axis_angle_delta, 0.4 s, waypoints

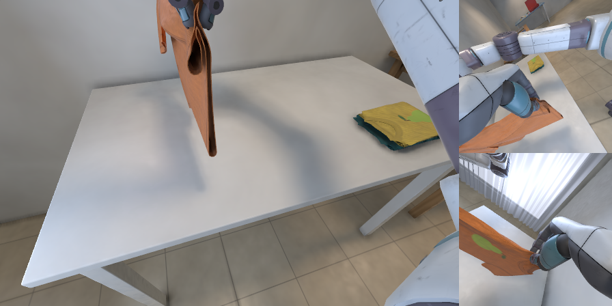R 885 -214 1170, -1 0 -100, 17 99 0, 0, tips 23 50 152, 30 71 154, 6 70 154. L 519 -149 1170, 1 0 -100, 17 99 0, 0, tips 19 -52 151, 26 -69 154, 6 -65 153. Base. Head -30 46. Camera 250 -40 1222, 60 -35 -72, -50 -86 0

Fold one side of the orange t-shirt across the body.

right position: 0.0 -0.6 -1.0; rotation: -0.12 0.07 0.99 0.5; thumb: 0.3 3.0 -1.4; index: -0.1 -2.1 -0.9; middle: 0.1 -1.0 -0.5
left position: -0.1 -0.8 -0.9; rotation: 0.08 0.09 0.99 0.2; thumb: 0.6 -2.8 -1.3; index: 0.3 2.3 -1.0; middle: 0.1 0.8 -0.4
